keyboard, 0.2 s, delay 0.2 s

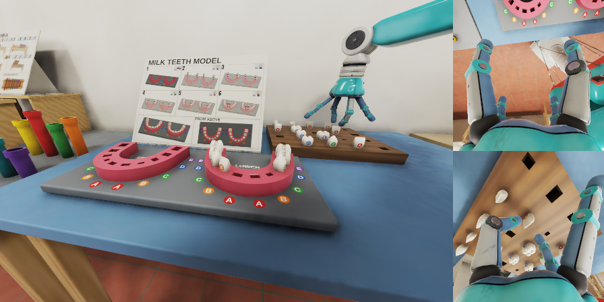R 362 102 491, 0 100 0, -18 0 -98, 34, tips 0 -24 123, 95 0 110, 0 24 123, -96 0 109. L -229 -117 139, 0 100 0, 88 0 48, 126, tips 0 73 123, 73 0 123, 0 -73 123, -73 0 123. Base. Head -29 23. Camera 974, 0 39 92, 100 0 0

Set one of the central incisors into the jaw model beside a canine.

R> f12 q1 x9
